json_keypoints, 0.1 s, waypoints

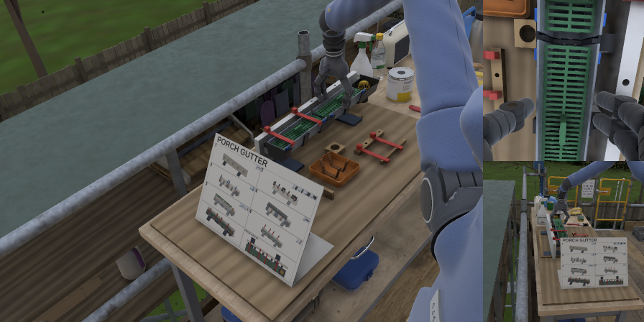R 249 -1097 167, 0 -2 -100, 77 -64 1, 77, tips 0 -48 177, 15 51 178, -15 50 178. Base. Camera 348 389 1050, 15 -78 -61, -99 -9 -13
{"arm": {"points": [249.0, -1095.1, 286.5, 211.6, -1066.1, 166.1, 285.5, -1128.3, 167.0], "thumb": [0.0, -48.4, 176.8], "index": [15.2, 51.0, 178.4], "middle": [-15.2, 50.4, 178.1]}, "base": [0.0, 0.0, 0.000]}

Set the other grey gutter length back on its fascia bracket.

{"arm": {"points": [238.2, -1086.2, 306.5, 208.8, -1064.0, 186.3, 266.5, -1112.4, 186.8], "thumb": [0.0, -36.4, 176.8], "index": [15.2, 39.0, 178.4], "middle": [-15.2, 38.4, 178.1]}, "base": [0.0, 0.0, -0.001]}
